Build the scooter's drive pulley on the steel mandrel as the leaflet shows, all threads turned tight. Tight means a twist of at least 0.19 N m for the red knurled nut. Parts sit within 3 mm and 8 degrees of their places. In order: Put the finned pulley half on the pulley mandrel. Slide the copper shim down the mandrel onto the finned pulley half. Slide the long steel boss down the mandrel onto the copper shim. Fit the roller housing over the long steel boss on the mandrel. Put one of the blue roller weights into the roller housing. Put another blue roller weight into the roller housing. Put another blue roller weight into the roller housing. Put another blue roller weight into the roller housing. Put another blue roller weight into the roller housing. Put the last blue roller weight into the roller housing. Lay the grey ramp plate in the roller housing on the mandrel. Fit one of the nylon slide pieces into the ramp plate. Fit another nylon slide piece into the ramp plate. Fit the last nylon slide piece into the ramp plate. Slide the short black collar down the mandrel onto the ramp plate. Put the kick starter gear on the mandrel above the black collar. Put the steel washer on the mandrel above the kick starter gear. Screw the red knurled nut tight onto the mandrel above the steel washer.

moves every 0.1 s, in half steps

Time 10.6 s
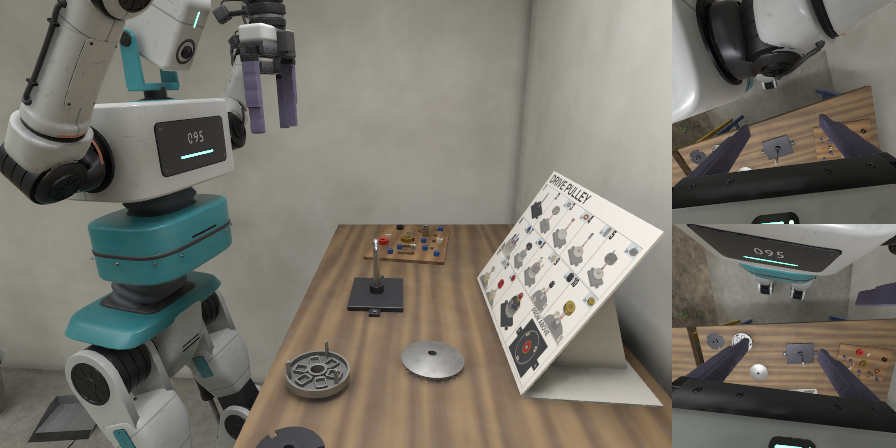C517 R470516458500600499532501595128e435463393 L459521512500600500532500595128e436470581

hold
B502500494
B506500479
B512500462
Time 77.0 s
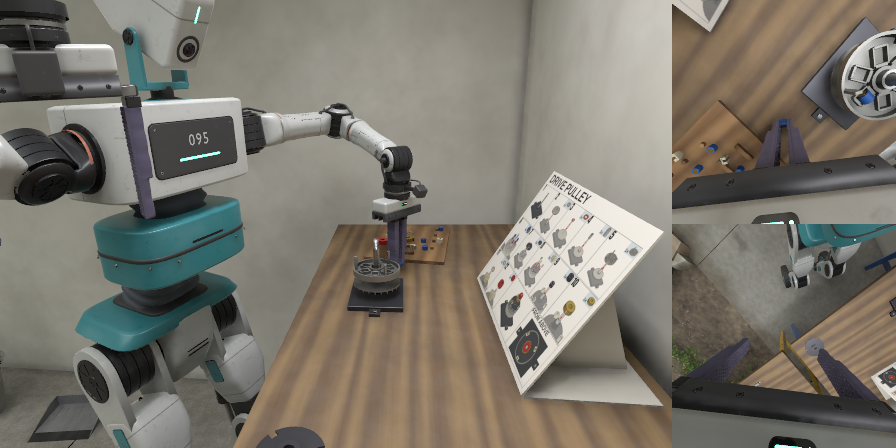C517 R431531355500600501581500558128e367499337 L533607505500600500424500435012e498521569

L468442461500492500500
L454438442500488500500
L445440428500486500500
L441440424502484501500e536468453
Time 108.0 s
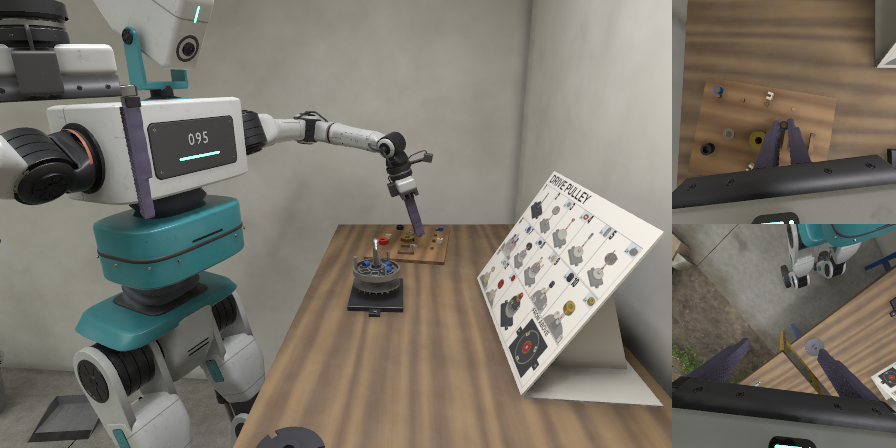C517 R431531355500600501581500558128e367498337 L553602541524597500502500400014e477525584

L464514434499500558500
L464514434499500558500
L464512434498500555500
L465512432498500555500
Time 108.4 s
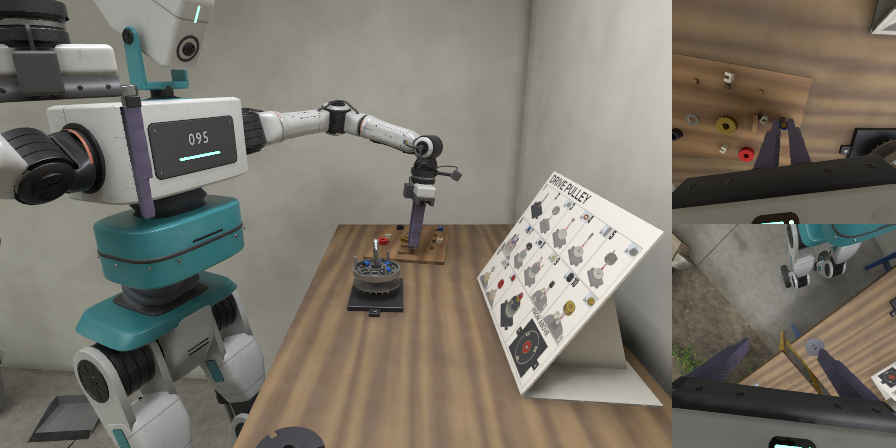C517 R431531355500600501581500558128e367498337 L546605526481598500502500400014e499518567

L465514432498500555500
L466516435499500554500e570522383
L470518441499500549500
L482522461498500530500
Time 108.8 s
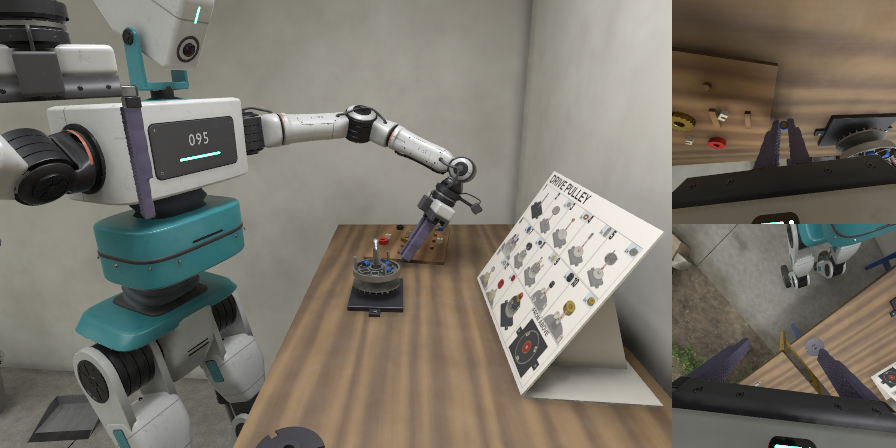C517 R431532355500600501581500558128e367499337 L538608512443582499502500400014e514524542

L493524483499498511510
L499514497499498502507
hold
hold
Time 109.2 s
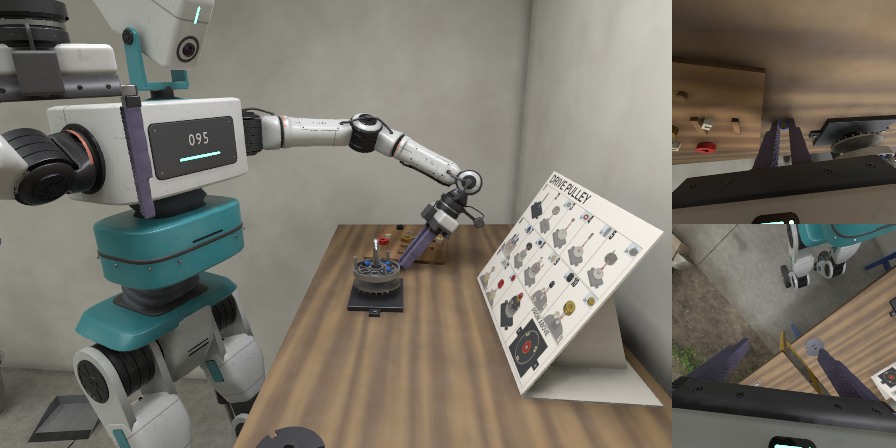C517 R431531355500600501581500558128e367499337 L537611510438578498502500400016e516527537

L502498501
L502490501
L500480500501506498500
L500478500499526488500
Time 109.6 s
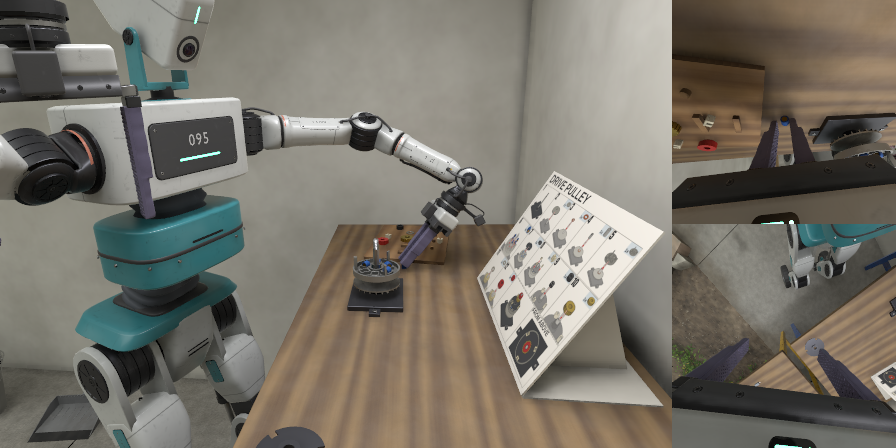C517 R431531355500600501581500558128e367499337 L537609510439579500501500400021e516526538

L502480501497546480500
L503488499495558475500
L501498498493562474500
L500502500490564477500
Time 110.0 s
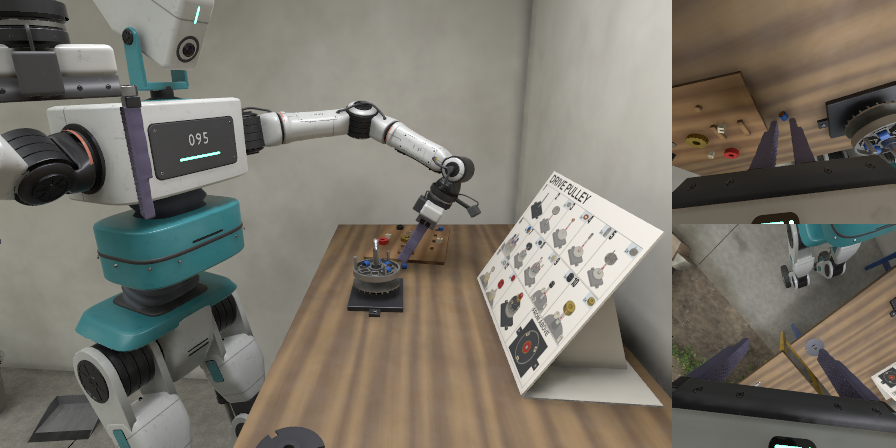C517 R431531355500600501581500558128e367499337 L538607510458589518460500408021e514519543

L502502501486564479500
L501500498482564479500e477480544
L501500498481562481500
L501500498479562484500
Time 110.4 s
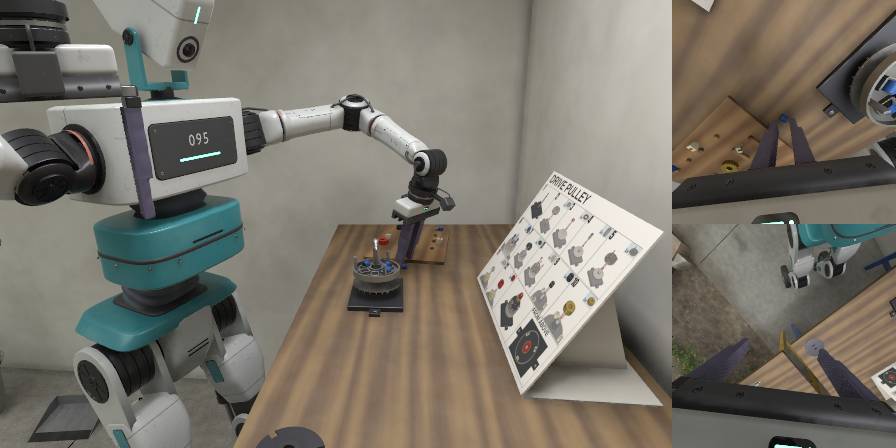C517 R431532355500600501581500558128e367499337 L538607509484596521421500438021e509515553

L501502498477564488500
L500502500475564492500
L500502500474560493500
L501500498479548496500
